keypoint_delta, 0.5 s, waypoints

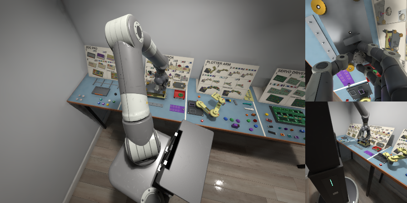R 68 751 654, 6 99 9, 55 -11 83, 25, tips 0 -19 175, 30 12 175, 0 30 180, -30 12 176. Base. Head -64 56. Camera 873, 0 83 56, 100 0 0

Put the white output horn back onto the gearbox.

R500500501486503477513499519t500484500i500517502m500510498r500517502 B500500500
